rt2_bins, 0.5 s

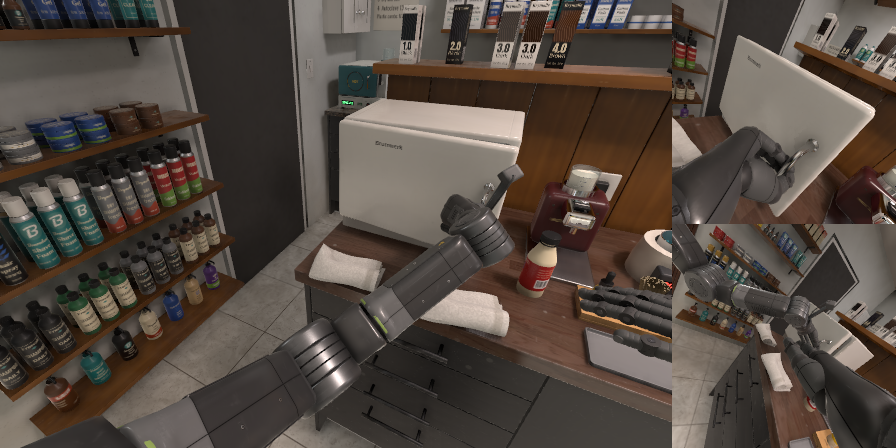R 453 -201 1093, 17 30 -94, 47 81 34, 30, tips 56 104 74, 27 143 97, 4 153 102, -18 144 97, -40 123 85. L 741 19 1113, 78 -43 -44, -50 -87 -3, 0, tips 16 -40 123, 22 -49 124, 5 -54 125, -12 -54 120, -27 -50 110. Base. Head 26 31. Camera 80 37 1457, 76 37 -53, 44 -90 -1

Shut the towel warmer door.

0 128 128 128 128 128 128 176 128 128 128 128 128 128 128 128 128 128 128 128 128 128 128 135 126 128 128 129 132 255 128 128 128 128 130 128 128 128 128 128 127 128 128 128 128 128 128 128 128 128
